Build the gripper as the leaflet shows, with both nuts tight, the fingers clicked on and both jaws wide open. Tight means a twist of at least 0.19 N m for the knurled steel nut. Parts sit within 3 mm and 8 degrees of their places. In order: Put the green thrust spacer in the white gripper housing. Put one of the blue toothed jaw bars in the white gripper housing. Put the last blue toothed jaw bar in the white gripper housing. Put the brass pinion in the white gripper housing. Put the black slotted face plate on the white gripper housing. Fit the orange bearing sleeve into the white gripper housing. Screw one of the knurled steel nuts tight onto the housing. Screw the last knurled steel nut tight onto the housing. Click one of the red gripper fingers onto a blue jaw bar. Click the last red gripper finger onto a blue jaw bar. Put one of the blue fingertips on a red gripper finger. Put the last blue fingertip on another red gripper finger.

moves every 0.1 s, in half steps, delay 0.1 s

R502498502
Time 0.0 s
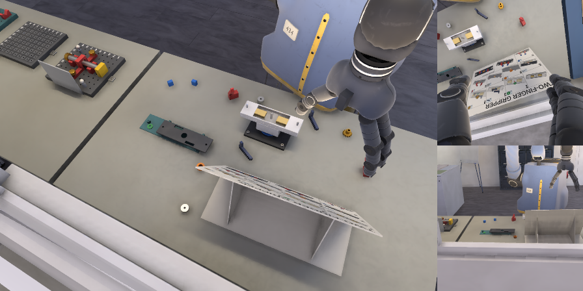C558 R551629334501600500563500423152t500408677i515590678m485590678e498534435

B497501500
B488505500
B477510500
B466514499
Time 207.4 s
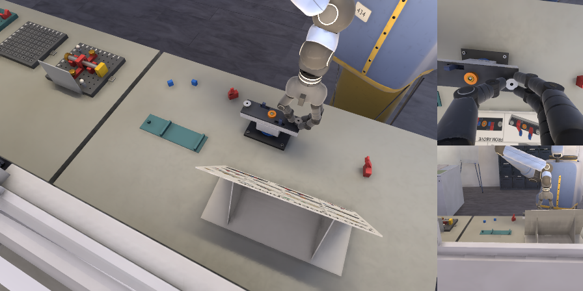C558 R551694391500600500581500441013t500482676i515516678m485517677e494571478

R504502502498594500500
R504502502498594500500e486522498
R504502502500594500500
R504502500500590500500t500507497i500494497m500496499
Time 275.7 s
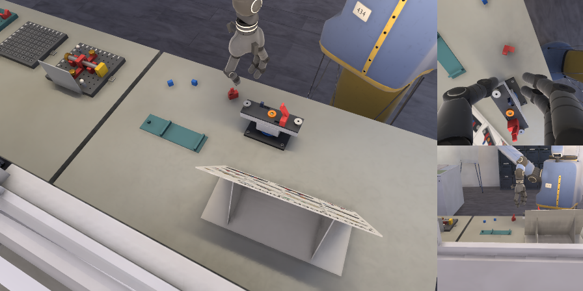C558 R509685434501600499589500547046t500465677i515533678m485533678e494556538

R467550542500518502500e429602545
R481544524502512502500e449578524
R495534511e468548506
R502522504e484524500
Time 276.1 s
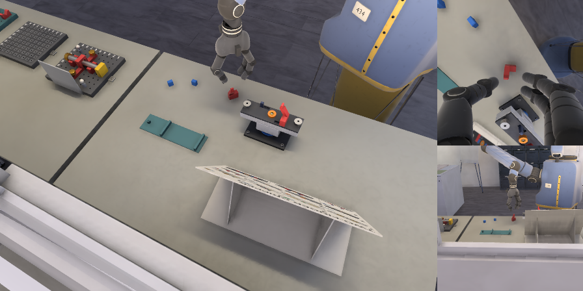C558 R502696442501600499594500535046t500465677i515533678m485533678e482573545

R502512500500500502500e492512501
R502506500
hold
hold
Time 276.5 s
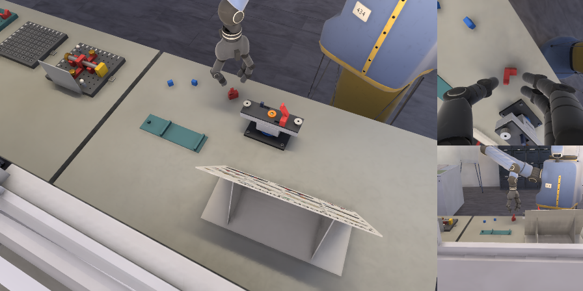C558 R501698442500600499594500535046t500465677i515533678m485533678e482574544

hold
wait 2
R504496498
hold
hold
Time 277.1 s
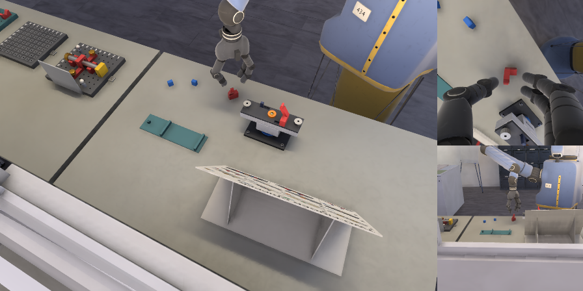C558 R502698442500600499594500535046t500465677i515533678m485533678e482574544

hold
R502510502
R502524504500502500500
R502542502
R502556498e480532486
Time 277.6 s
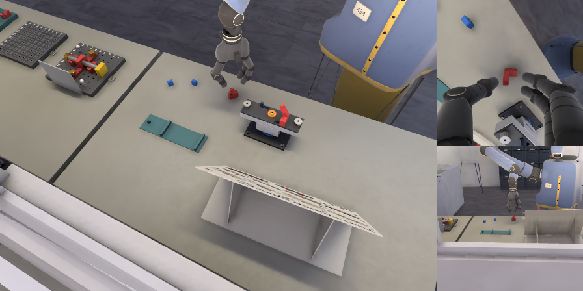C558 R502702443500600499594500534046t500465677i515533678m485533678e479577542

R502558498
R502548500e475546495
R504534502e474552503
R502522502e478544505
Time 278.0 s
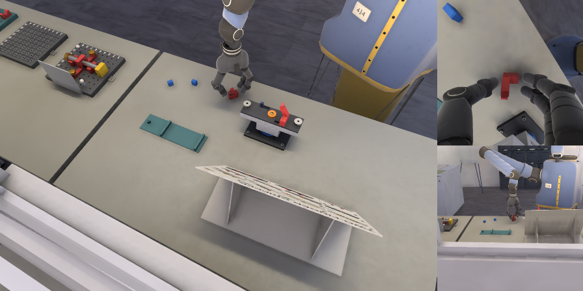C558 R501713442500600500594500534046t500465677i515533678m485533678e476583539

R502510500
R504504498
hold
hold
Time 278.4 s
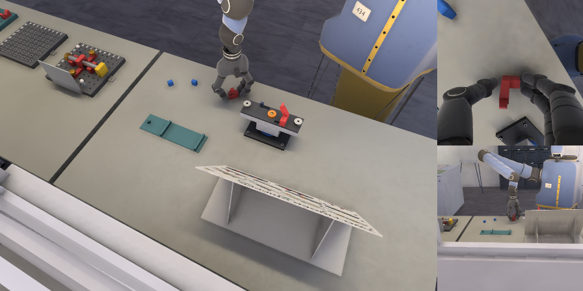C558 R502717442500600499594500534046t500465677i515533678m485533678e473588539

Rt500505500i500496500m500496500
Ri500495500m500495500
Rt500506500i500495500m500495500
Rt500505500i500495500m500495500
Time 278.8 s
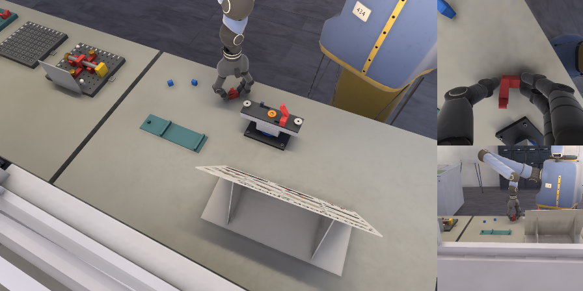C558 R502717442500600499594500534038t500470677i515530678m485530678e473588539

Rt500505500i500495500m500495500
Rt500501500i500499500m500495500
Rm500495500
Rt500502500i500499500m500499500
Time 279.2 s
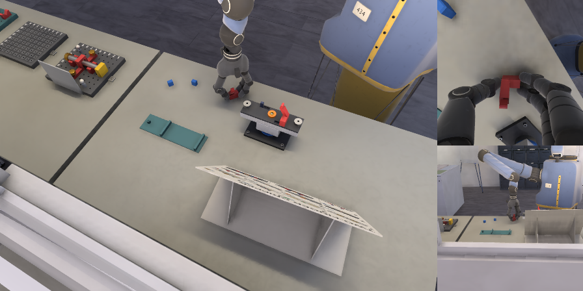C558 R502717442500600499594500534032t500472677i515528678m485524678e473588539

Rt500510497i500493498m500496498
Rt500515495i500489497m500492497
Rt500515495i500487496m500491497
Ri500485496
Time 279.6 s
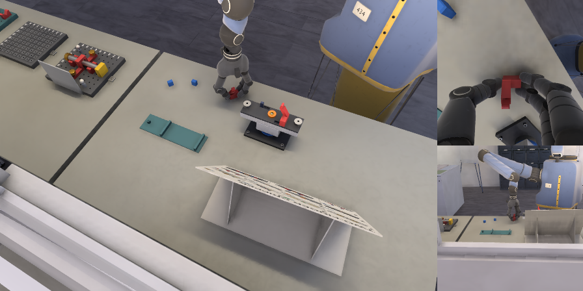C558 R502717442500600499594500534025t500476676i515528678m485519676e473588539

Ri500484495m500497499
Rt500513495i500483495
Ri500482495
R502494500t500514495m500498500
R502476500i500481494
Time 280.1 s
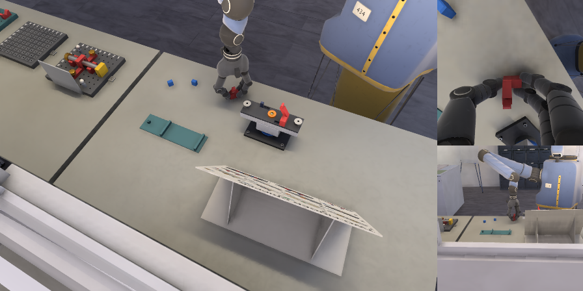C558 R502717442500600499594500534024t500477676i515529679m485517676e474588539

R505454495500498500500t500514495
R516428482500488500500
R526410467500478500500e526448485
R536410449500470500500t500515495i500480494m500497499e530442464
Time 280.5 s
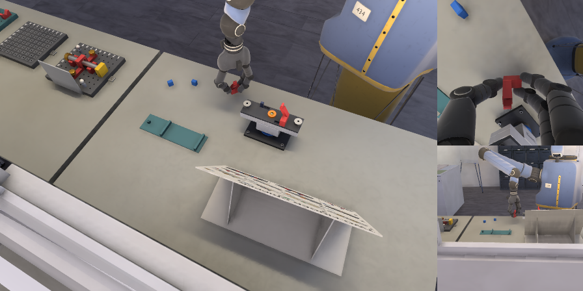C558 R504703439500600499591500542024t500477676i515529679m485517676e477580539

R543420436502462500500t500516494i500479493e528446446
R548434428502456500500t500517493i500478492m500496498e528452432
R551444421500452500500e528458428
R551456423500454500500e526466430
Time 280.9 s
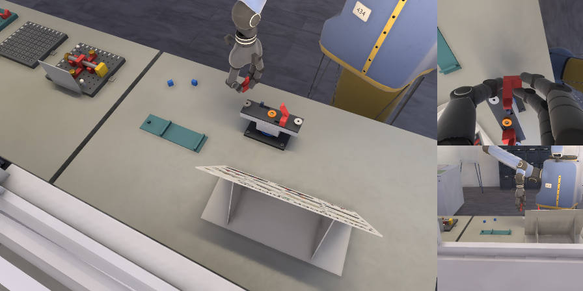C558 R514688423500600499572500569022t500478676i515529678m485516676e485568524

R548468432500458500500m500498500
R541480443498464500500
R531492456498472500500
R519504472500482500500
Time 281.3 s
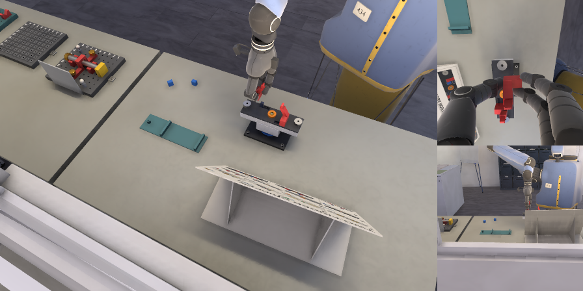C558 R522684411500600499552501585022t500478675i515529678m485516676e489564513

R512512484500490500500
R507510493
R504502498498500500500
R504498500t500516494i500476492
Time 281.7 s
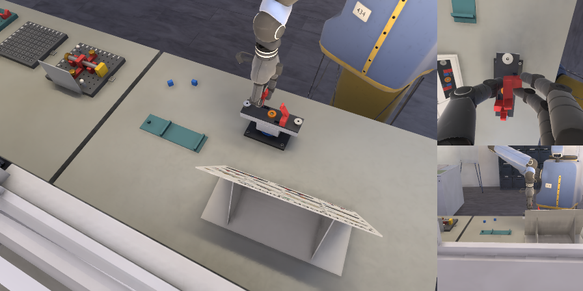C558 R524686408500600499546500589022t500478675i515529678m485516676e489564508

hold
hold
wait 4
R502498502
hold
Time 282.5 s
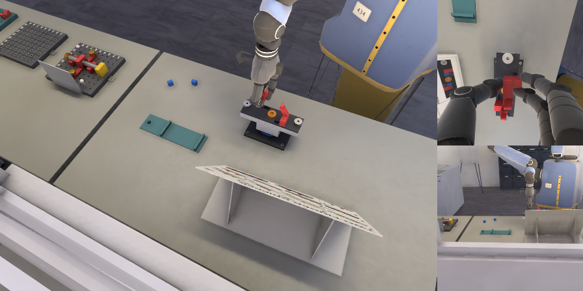C558 R524686408500600499547501588022t500478676i515529678m485516676e489565508

hold
hold
R502500498504504500500
R502504496506508499500
R501506494508510499500e505500477
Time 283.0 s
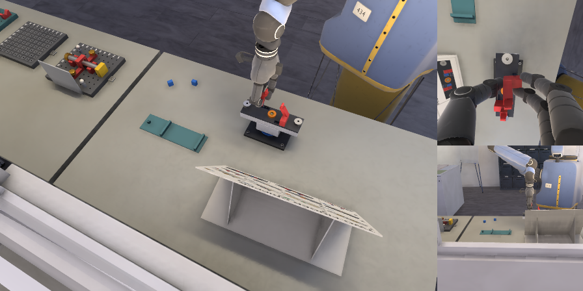C558 R524686408501600501548499587022t500478676i515529678m485516676e489565506

R502504496508510499500
R504500498504508500500i500476491m500499500
R502500500502504502500
hold
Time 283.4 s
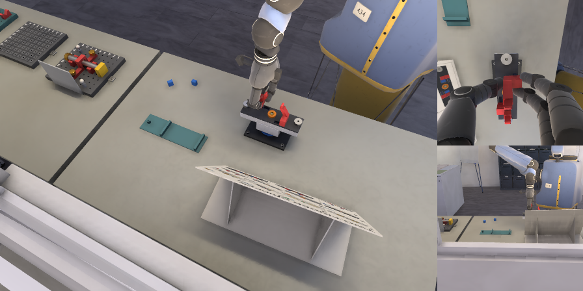C558 R524688407502600505554495584022t500478676i515529678m485516676e490564503

hold
R504498500500500500500
hold
hold
R504496500500500498500t500518493i500474490m500498499
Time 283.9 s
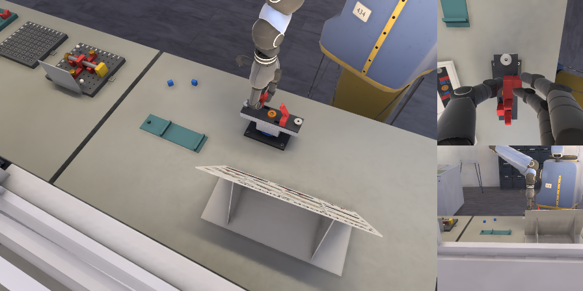C558 R523688407501600505554495584022t500478676i515529678m485516676e490564502

R504498498t500519492i500473489m500497499
R504506498500500498500
R504514500
R502516500
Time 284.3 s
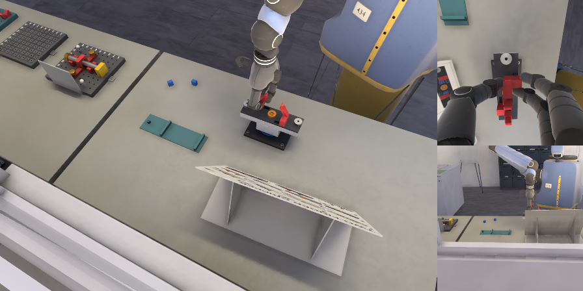C558 R524690407503600505554494584022t500478675i515529678m485515676e489566502

R502516500
R504514500
R504516500
R504516500
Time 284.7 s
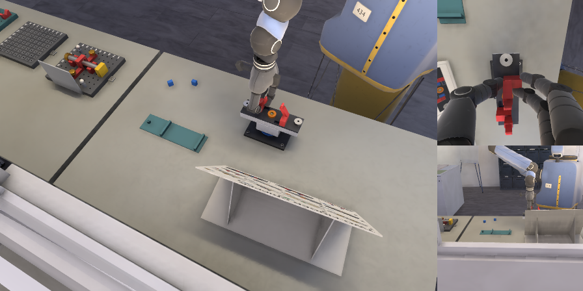C558 R524693407503600505554494584022t500478675i515529678m485515676e488568501

R504516500
R504516502
Rt500520492i500478495m500492496
R504512502
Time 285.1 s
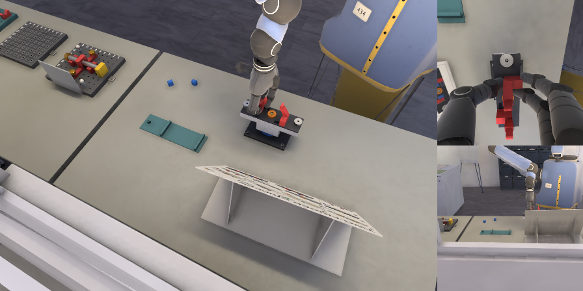C558 R523694407502600505554495584020t500479675i515530677m485513675e488569501

hold
Ri500476493m500497499
R504502503
R503498506
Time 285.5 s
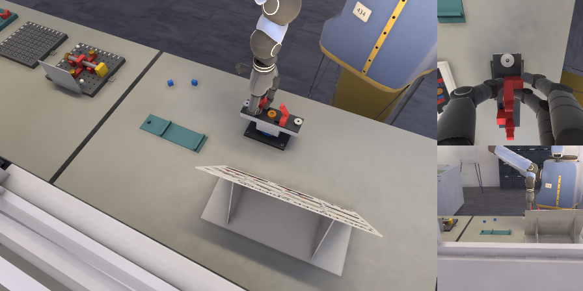C558 R523694407502600505554494584018t500480674i515531678m485510674e488569501

R501498506
R499498506
R499498506500500500500
hold
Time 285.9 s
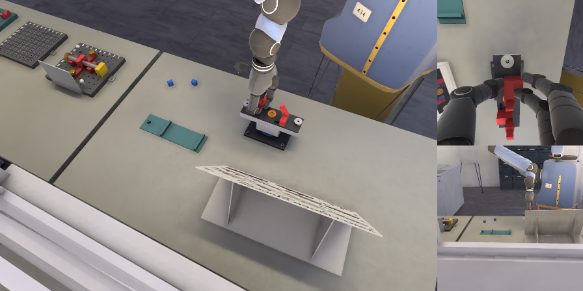C558 R523694407503600505554495584018t500480674i515531679m485510674e487569502

R504494503
R506492503t500518493i500474492m500499499
R506492501
Re502496500
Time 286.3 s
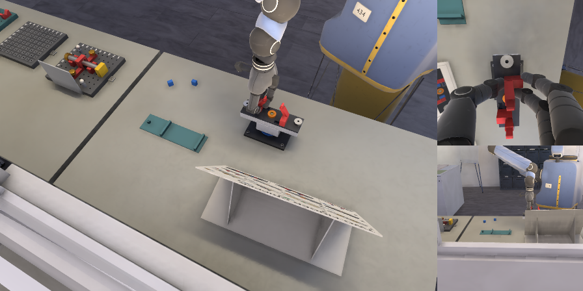C558 R523694407502600504554495584018t500480674i515531679m485510674e487569502

R504494502
hold
hold
R504498502
R504500502t500514495i500480494m500500501
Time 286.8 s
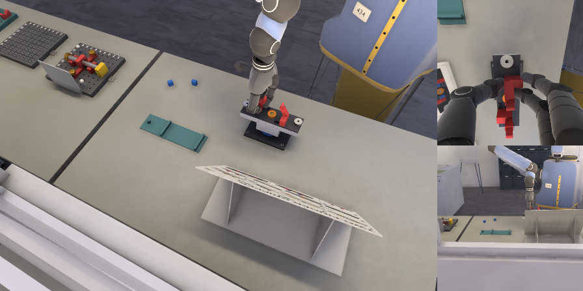C558 R523694407503600504554495584018t500480675i515531679m485510673e488568502

Rt500505498i500493498m500500501
Rt500499500i500501500m500501500
Rt500498500i500502500m500503500
Rt500497500i500503500m500504500
